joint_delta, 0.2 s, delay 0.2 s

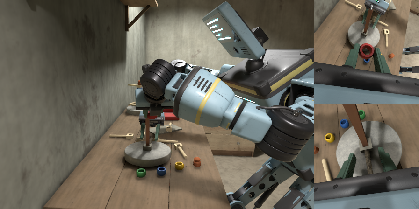R joints -39 139 56 104 131 -20 139, 566 -75 852, 24 73 -64, 95 -31 1, 53. L joints 122 41 -67 79 -55 81 -52, 588 147 1020, -5 -76 -65, -100 6 0, 33. Torso joints 309. Base. Camera 705 885 1225, -17 -96 -23, -98 18 0

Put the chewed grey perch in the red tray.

R476534508476503519501500 L500499500500500499501492 B500500500
